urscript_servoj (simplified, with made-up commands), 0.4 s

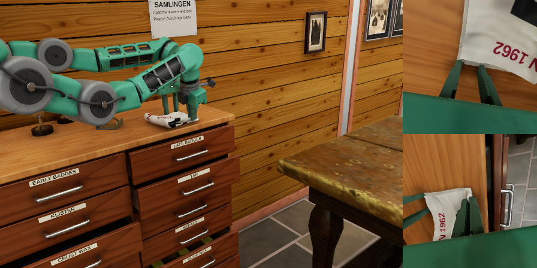R joints -15 39 13 51 159 105 162, 660 -11 959, 22 27 -94, 4 -96 -27, 4. L joints -9 53 18 21 143 112 59, 664 128 951, 0 0 -100, -100 7 0, 33. Torso joints 350. Base. Camera -17 -904 1309, 59 73 -34, 77 -64 -5
right: servoj([-0.2561, 0.6739, 0.2326, 0.8956, 2.7784, 1.8248, 2.8288])
right: rq_move(246)
left: servoj([-0.1620, 0.9270, 0.3089, 0.3702, 2.5023, 1.9565, 1.0231])
left: rq_move(173)
set_torso([0.350])
set_base([0.000, 0.000, 0.0000])

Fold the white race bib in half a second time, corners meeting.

right: servoj([-0.2539, 0.6908, 0.2324, 0.8839, 2.7753, 1.8318, 2.8244])
right: rq_move(254)
left: servoj([-0.1623, 0.9253, 0.3077, 0.3699, 2.5018, 1.9549, 1.0243])
set_base([0.000, 0.000, 0.0002])
